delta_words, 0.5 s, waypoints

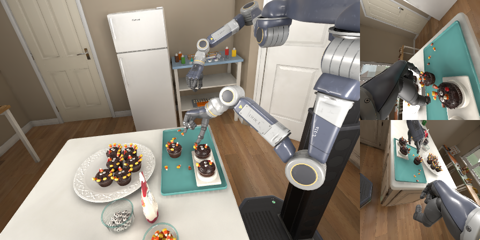R 55 427 1003, 0 100 0, -54 0 -84, 9, tips 18 30 107, 18 64 108, 6 43 74, -10 41 66, -22 39 60. L 3 464 647, -44 86 -26, 56 4 -83, 49, tips 15 -3 125, 15 -90 125, 7 -44 74, -10 -40 66, -22 -39 59. Base. Camera 575, -5 52 86, 100 10 0

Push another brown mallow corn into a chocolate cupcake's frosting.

R away 1 tipaway 0 open 1t500499500i500500501m500500500r500500500l500500500 L left 24 down 30 away 132 tipaway 11 ccw 16 tipright 23t501499500i500500500m500500499r500500500l501500500 B500500500
